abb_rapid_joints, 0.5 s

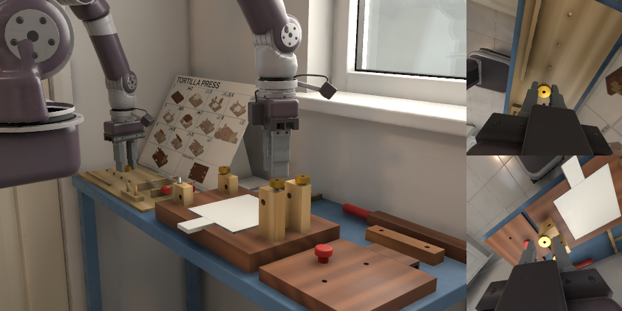R joints 4 25 30 92 0 33 -160, 456 -215 173, 0 -1 -100, 40 92 -1, 36. L joints 26 46 34 74 -1 26 72, 445 375 53, 0 0 -100, 99 13 0, 26. Torso joints 758. Base. Camera -123 -876 409, 58 78 -24, 80 -59 -1
T_ROB_R: MoveAbsJ [3.8,25.2,30.4,91.6,-0.5,32.6,-159.8], vmax, fine, tool0;
T_ROB_R: g_MoveTo 36.4;
T_ROB_L: MoveAbsJ [25.7,45.6,34.3,74.3,-0.6,25.6,72.2], vmax, fine, tool0;
T_ROB_L: g_MoveTo 26.0;
Set_torso [758.0];
Set_base [0.0,0.0,0.0];

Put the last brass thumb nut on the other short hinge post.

T_ROB_R: MoveAbsJ [3.7,25.3,30.4,91.4,-0.5,32.6,-159.9], vmax, fine, tool0;
T_ROB_L: MoveAbsJ [7.3,31.8,38.2,87.3,0.0,22.7,110.5], vmax, fine, tool0;
T_ROB_L: g_MoveTo 0.0;
Set_base [0.1,-0.1,0.0];
